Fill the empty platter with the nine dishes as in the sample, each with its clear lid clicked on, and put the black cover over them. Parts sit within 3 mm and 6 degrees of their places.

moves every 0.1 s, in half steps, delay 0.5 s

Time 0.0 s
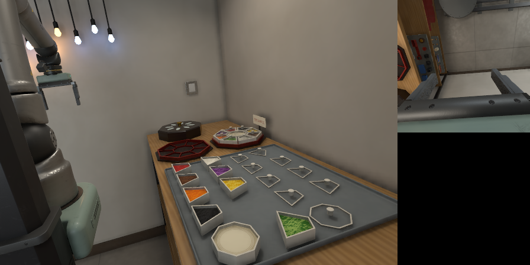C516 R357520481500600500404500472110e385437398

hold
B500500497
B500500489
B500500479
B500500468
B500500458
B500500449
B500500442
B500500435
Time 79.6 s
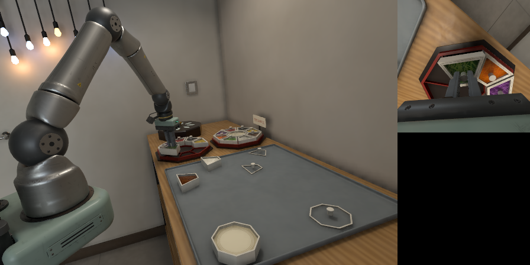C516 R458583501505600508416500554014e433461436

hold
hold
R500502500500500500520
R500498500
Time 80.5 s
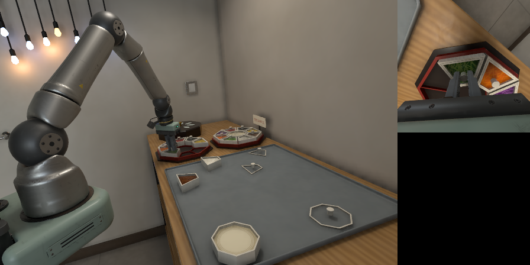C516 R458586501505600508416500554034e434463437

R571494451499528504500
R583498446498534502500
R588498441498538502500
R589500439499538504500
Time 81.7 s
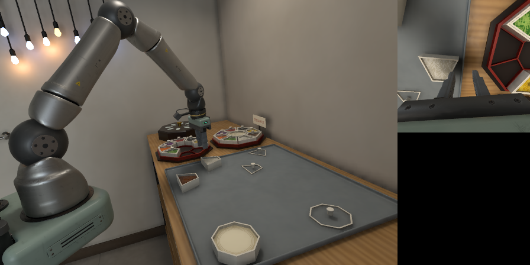C516 R499579473502600504461497592034e448461424

R588502441498536500500
R577510447498532500500
R563520456498526500500
R541526473498518500500
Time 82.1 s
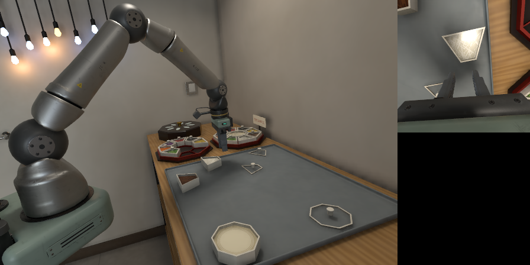C516 R519579460501600502490498599034e457466420

R521526485498510500500e521522494
R509516494e511510494
hold
hold
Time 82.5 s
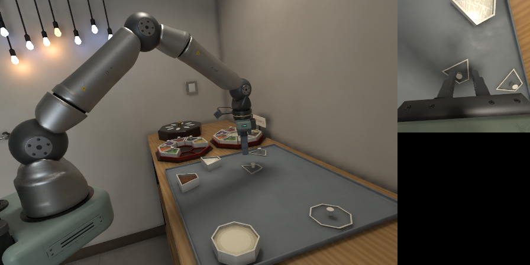C516 R536581448500600501514499599034e466474418

hold
R500514502
R498530502
R498536502502500500500
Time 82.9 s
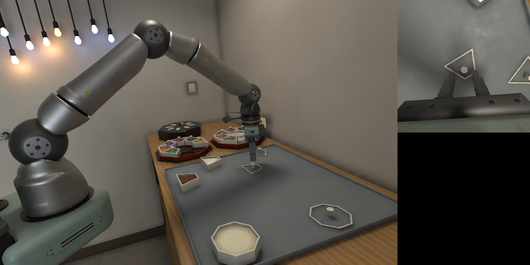C516 R539585446500600500519500598034e469477418

R498532500
R500522500
R500512500
R500506500
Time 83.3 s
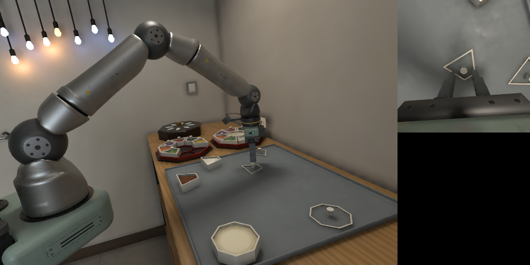C516 R539588447500600500519500598034e470479418

hold
R500500500
R500500500500500500466
hold
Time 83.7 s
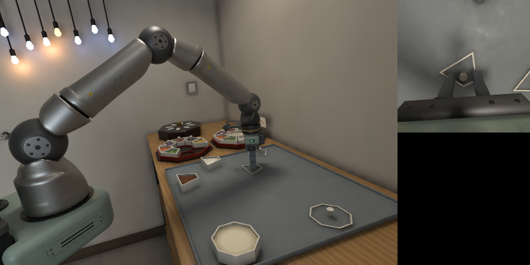C516 R539593447500600501519499598034e471481419

R500500500
hold
R500498500
R500488500
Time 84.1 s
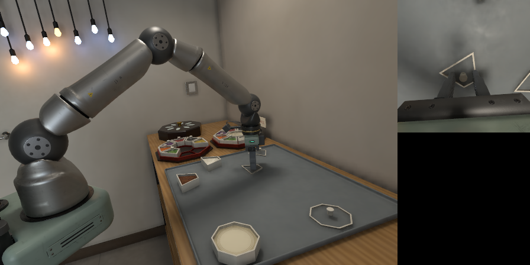C516 R539594447500600501519499598026e472481419

R500476498
R493464497
R487454497
R468452492
R446460485
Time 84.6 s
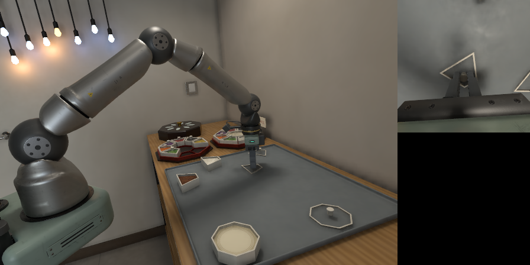C516 R539593447500600501519499598014e472481419

R426476478
R411492473
R406500472
R407500474
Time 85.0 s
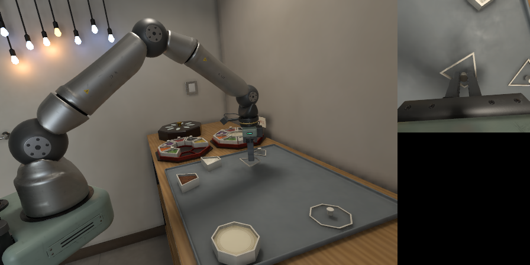C516 R535583446500600501519499598014e466473417

R406500472
R406498472
R407500474
R411500473498500500500
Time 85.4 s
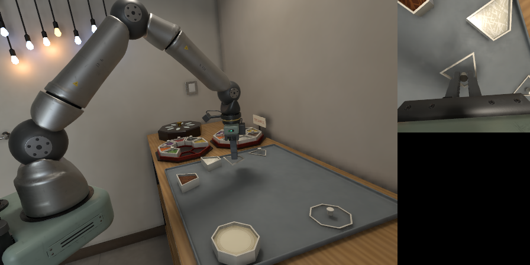C516 R517580440500600501519499598014e455460413

R422500477
R433500481
R450500486
R467500490
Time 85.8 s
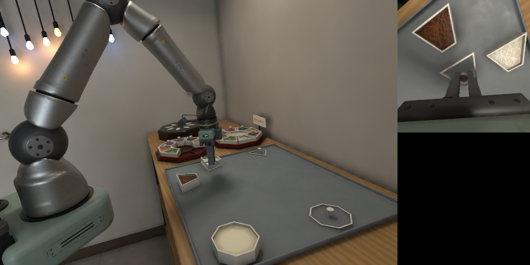C516 R496580434500600501519499598014e444451409

R485500495
hold
hold
hold
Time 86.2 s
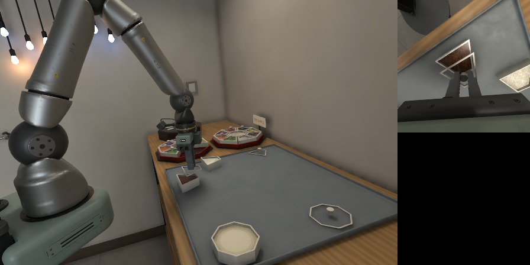C516 R481580429501600500519500598014e436446407

R500518502
R500532502500500502500
R500532502
R500524500
R500524500
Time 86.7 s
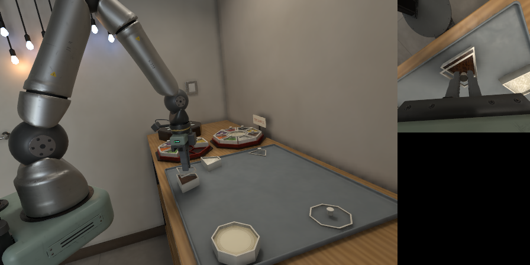C516 R479580429500600500519500598014e435446406

R500524500
R500522500
R500518500
R500510500
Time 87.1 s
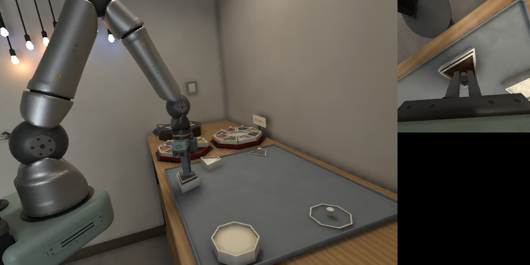C516 R479586429499600500519500598014e440449409

R500498500
R500484500
R500474498
R500480498
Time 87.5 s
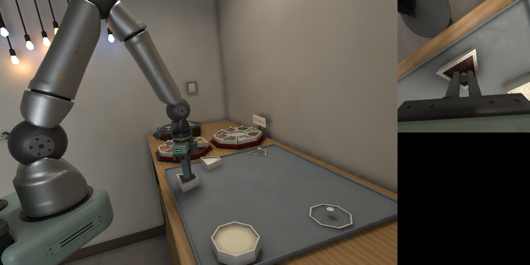C516 R479588429500600500519500598014e441449410

hold
hold
hold
R500482500
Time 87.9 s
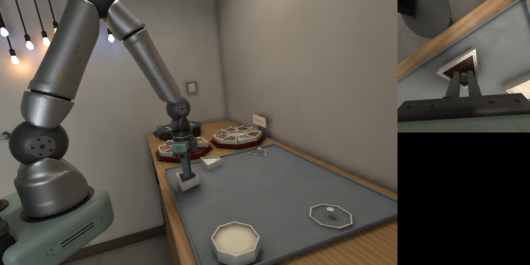C516 R479586429499600500519500598014e440449409

R500464502500498500500
R500454512500490500500
R503452526500480500500
R505464546500462500500
R507480564500446500500
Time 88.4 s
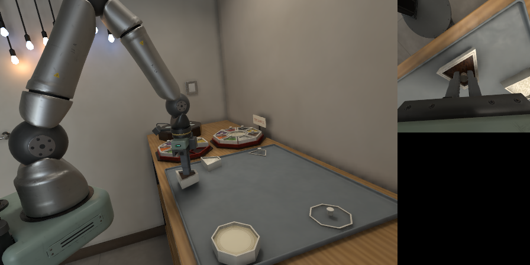C516 R479584429499600500519500598014e437447407

R510492578500436500500
R509496584500430500500
R507500584500428500500
R507502584502428500500
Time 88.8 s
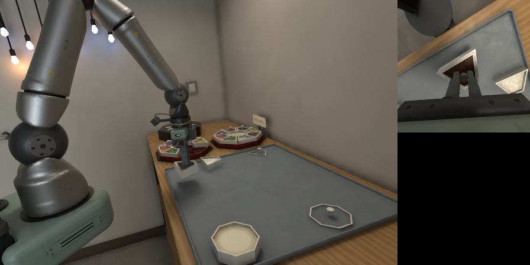C516 R479574433500600500507500600014e431444405

R510500586502428500500
R510498586500428500500
R510500586500428500500
R509500584502430500500
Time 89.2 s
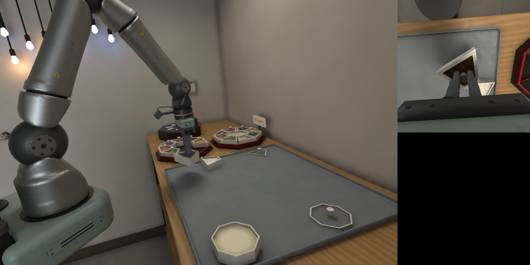C516 R481572450499600499457500590014e436448411

R509500584502430500500
R509500584502428500500
R510500586500428500500e537546529
R509500584500430500500e535548532
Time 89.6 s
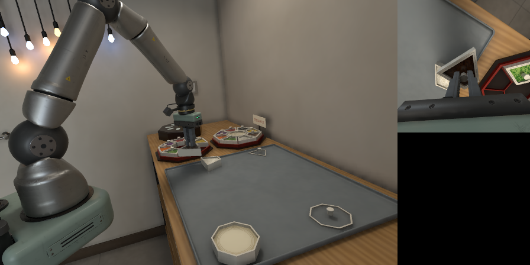C516 R483572470500600499416500554014e442454418

R508502578502436500500
R506506570502442500500
R505518556502452500500
R505530542502464500500
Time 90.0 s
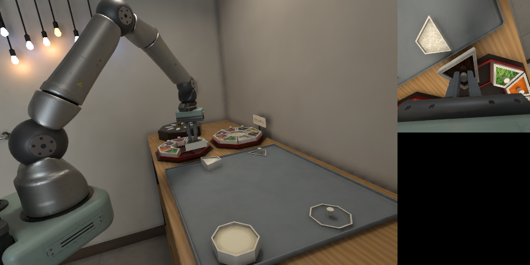C516 R485572488500600500400500501014e449463425

R502536522500482500500
R501536506
R500530500
R500524500
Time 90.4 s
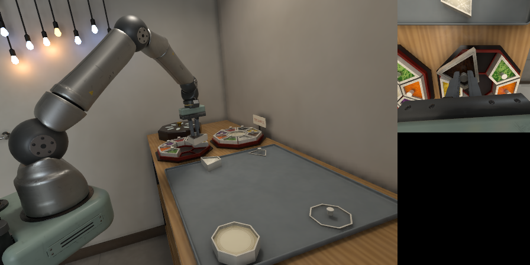C516 R486573505500600500411500455014e455473433

R500520500
R500518500
R500516500
R500514500
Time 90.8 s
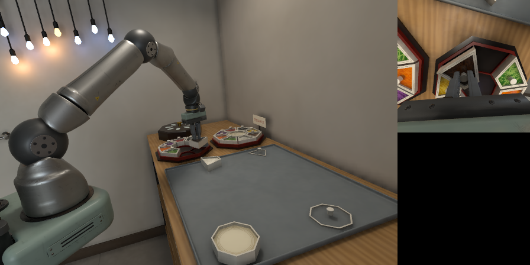C516 R487581509500600500417499444014e457479436

hold
hold
hold
R500502500500498500520
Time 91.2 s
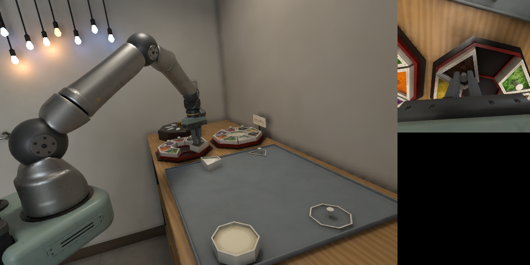C516 R487585509500600500417499444014e458481437

hold
R500500500500500500500
hold
R500498500
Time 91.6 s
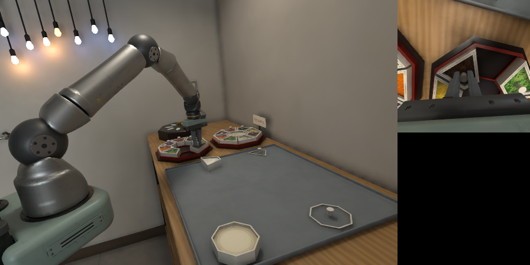C516 R487587509500600500417500444014e458481437

R500486500
R504474499500502500500
R517468494500512500500
R534470487502524500500
R557480478502538498500
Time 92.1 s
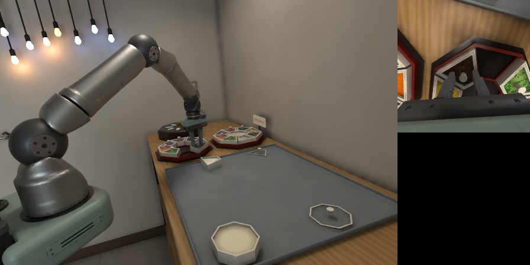C516 R487587509500600500417500444034e458481437

R577492470502552498500
R591500467502562498500
R599500463504566497500
R598500461504568497500
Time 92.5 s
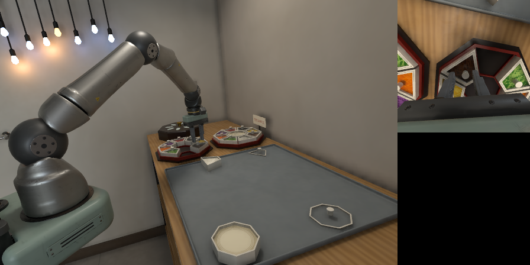C516 R489581508500600500414500449034e457479436

R600502461504568499500
R601500463506568499500
R602500461505568497500
R599500463505568497500
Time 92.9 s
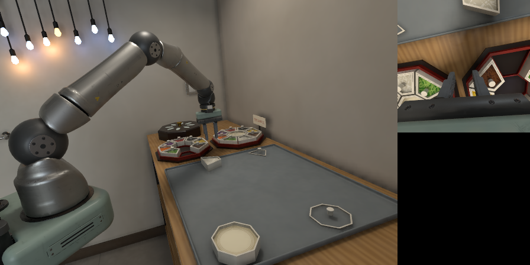C516 R510579501502600502400503495034e462481433

R597504464506566499500
R585512468506558499500
R570518473504548499500
R547524482504530499500
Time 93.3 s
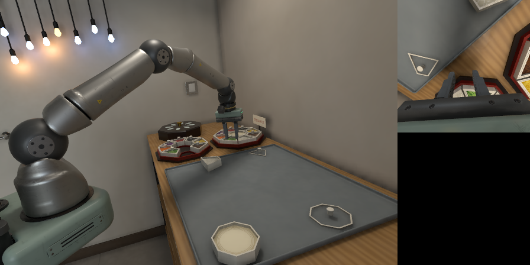C516 R533579492505600503412503547034e469489431

R525526491502516500500
R510516498
hold
hold
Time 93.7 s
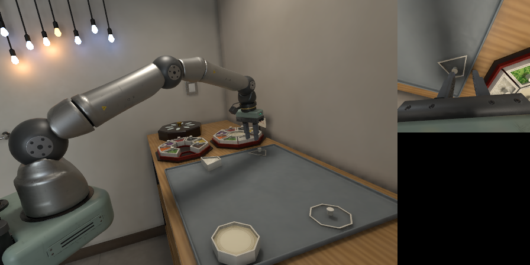C516 R551581485507600504441500581034e476504430

hold
R500514500
R500528498500500498500
R500536498
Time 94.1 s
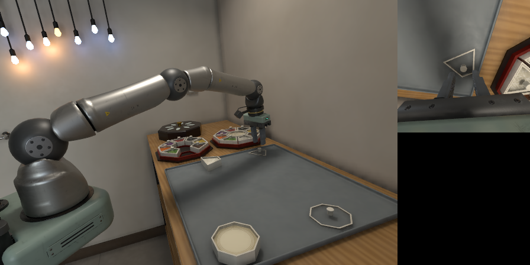C516 R555585484507600505447500585034e478509430

R498530500
R500522502
R500514500
hold
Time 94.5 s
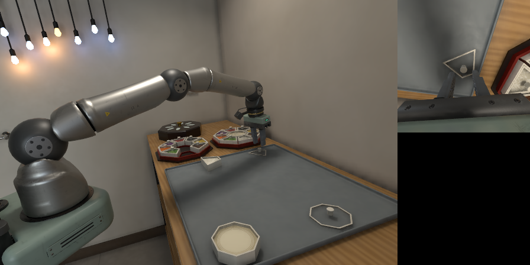C516 R555588484508600504447500585034e478510431

hold
hold
R500500500500500500466
hold
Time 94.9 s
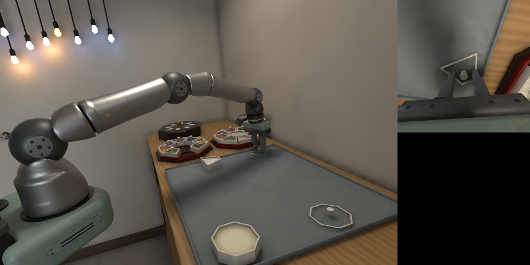C516 R555593484508600504447500585034e478512431

hold
hold
R500494502
R500482500
R496468499
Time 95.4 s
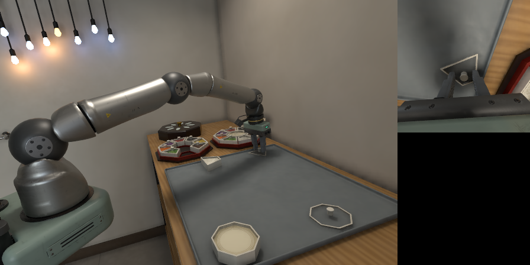C516 R555593484508600505447500585034e478512431

R491456496500504500500
R474452491500510500500
R449456482500516500500
R427470474500522500500
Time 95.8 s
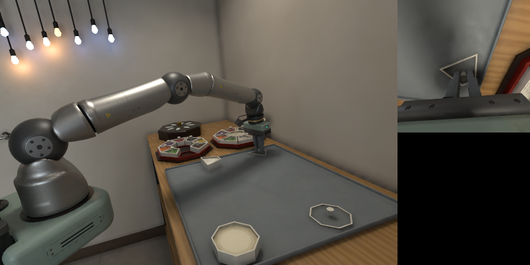C516 R555592484508600504447500585014e478511431

R412486467500528502500
R404496463500530502500e447408482
R400500461498532502500
R401502463498532502500
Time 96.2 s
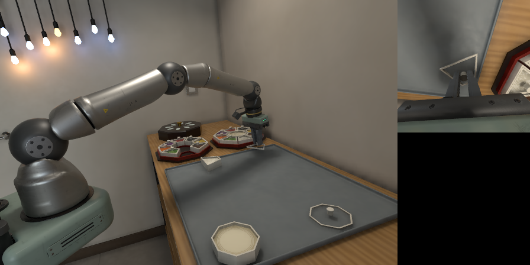C516 R552584483508600504450500587014e476502430

R403500463498530502500
R409500464498528502500
R420500469500526500500
R436500478500520500500
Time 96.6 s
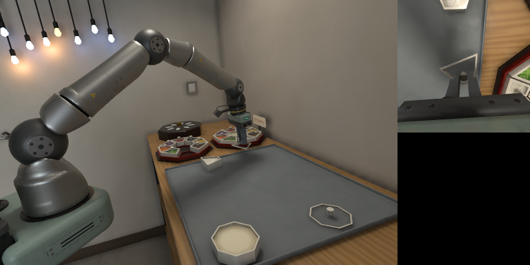C516 R531580475509599503472500596014e461474426

R456500485498514502500
R476502491498508502500
R489502496500504500500
hold
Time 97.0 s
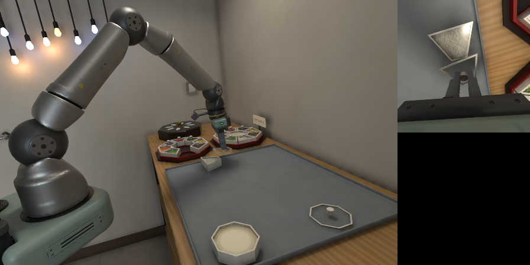C516 R510580467509600501494500600014e448462424

R500498500
hold
R500510500
R500526500500498500500
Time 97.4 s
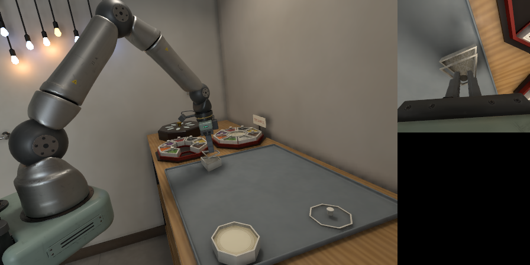C516 R502580464509600500504500600014e444459424

R502532500
R502528500
R500526500
R500528500
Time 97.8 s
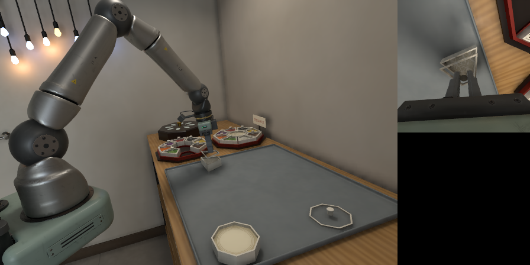C516 R502580464509600500504500600014e445459424

R500528500
R498528500
R498518498
R498504498
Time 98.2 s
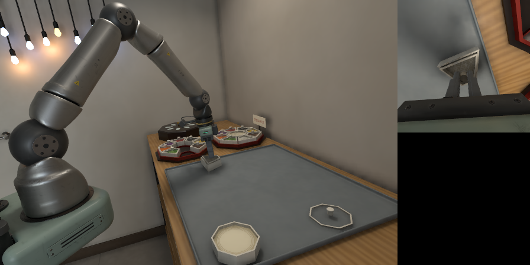C516 R502586464509600500503500600014e447462426

R498492498
R498478500
R500474500
R500486500
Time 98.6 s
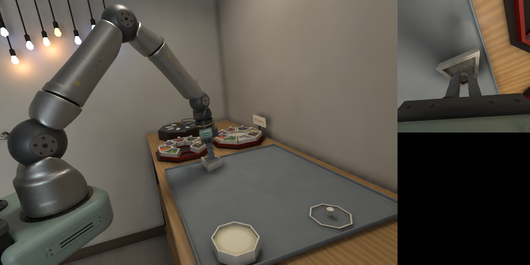C516 R502587464510600500504499600014e447463427

hold
hold
hold
R500484500
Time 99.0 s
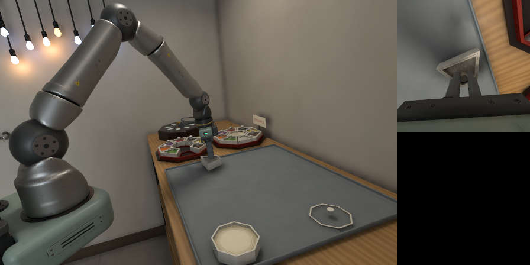C516 R502585464509600500504500600014e446461425

R500466502500498500500
R495456507500492500500
R489456515500482500500
R479464527500466500500
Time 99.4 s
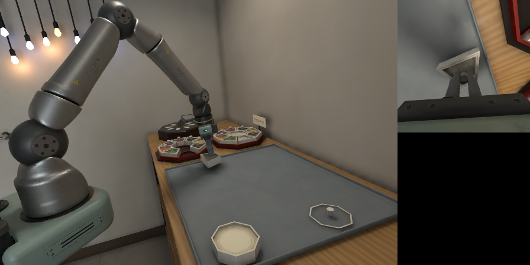C516 R502584464509600500504500600014e446461425

R473474536500454500500
R468488545500444500500
R463496550500438502500
R461500551500436502500
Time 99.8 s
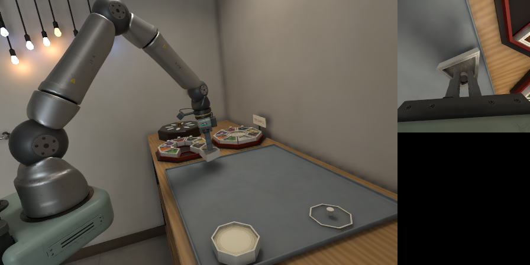C516 R500575465509600501496500600014e442457422

R461500551500436500500
R460500551500436500500
R460500551502436500500
R461500549502438500500
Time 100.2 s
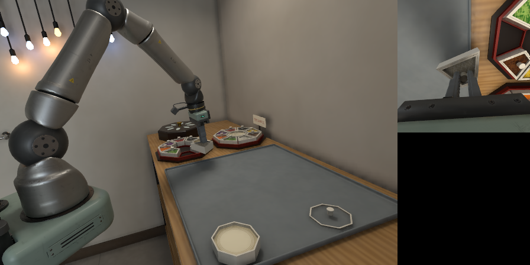C516 R493572475508600504456500590014e441456421

R463500547500440502500
R466504544500446502500
R471510539500452500500e518518510
R476518532500460500500
